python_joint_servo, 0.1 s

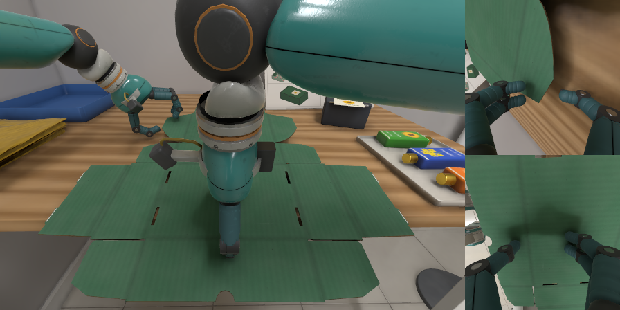R joints 68 26 -66 104 53 -95 84, 409 3 15, 20 1 -98, 98 1 20, 70, tips 0 -44 144, 12 43 145, -12 43 145. L joints 73 34 -52 36 97 -53 -67, 711 170 41, 40 -49 -77, -22 77 -60, 47, tips 0 32 129, 12 -31 130, -12 -31 130. Torso joints 481. Base. Head 0 30. Camera 198 0 241, 87 0 -50, 0 -100 0
right.servo_j([1.188, 0.452, -1.144, 1.810, 0.929, -1.661, 1.469])
right.gripper.move(0.070)
right.move_thumb(0.000, -0.044, 0.144)
right.move_index(0.012, 0.043, 0.145)
right.move_middle(-0.012, 0.043, 0.145)
left.servo_j([1.279, 0.586, -0.911, 0.626, 1.700, -0.924, -1.171])
left.gripper.move(0.047)
left.move_thumb(0.000, 0.032, 0.129)
left.move_index(0.012, -0.031, 0.130)
left.move_middle(-0.012, -0.031, 0.130)
torso.move(0.481)
base.move(0.000, 0.000, 0.000)
head.move(-0.001, 0.525)

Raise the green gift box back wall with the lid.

right.servo_j([1.187, 0.453, -1.145, 1.807, 0.928, -1.658, 1.467])
right.move_thumb(0.000, -0.045, 0.144)
left.servo_j([1.287, 0.561, -0.918, 0.623, 1.682, -0.911, -1.145])
left.move_index(0.012, -0.032, 0.130)
left.move_middle(-0.012, -0.032, 0.130)
